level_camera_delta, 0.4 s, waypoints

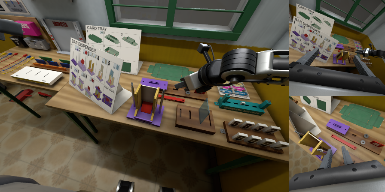R 153 310 336, -30 78 54, 88 0 48, 30. L -278 79 238, 50 50 71, 87 -24 -44, 110. Base. Camera 525, 0 75 66, 100 0 0

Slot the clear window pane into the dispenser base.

R578518477499551500500
